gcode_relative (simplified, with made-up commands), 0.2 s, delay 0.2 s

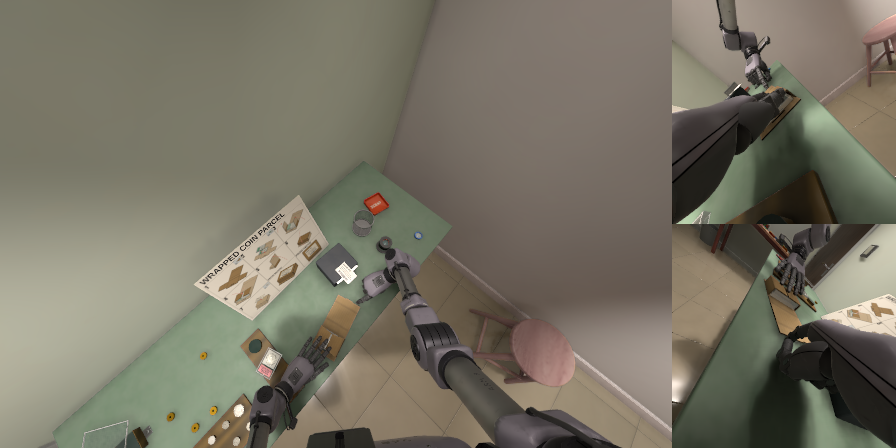R 331 -153 854, 0 20 -98, -42 89 18, 0, tips 33 78 94, 26 110 121, 5 40 64, -11 38 58, -27 36 55. L 98 102 846, 22 -15 -97, -63 73 -25, 29, tips 55 -104 74, 30 -143 97, 5 -153 103, -20 -144 97, -44 -122 85. Base. Camera 219 -6 1834, 40 -4 -91, -9 -100 0

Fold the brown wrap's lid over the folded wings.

T1 G91 G1 X-0.7 Y0.6 Z6.0 A0.7 B0.4 C-0.1 S0.0
T2 G91 G1 X0.0 Y0.0 Z0.0 A0.0 B0.0 C0.0 S15.0
T2 M100 (middle) 0.0 0.0 1.1
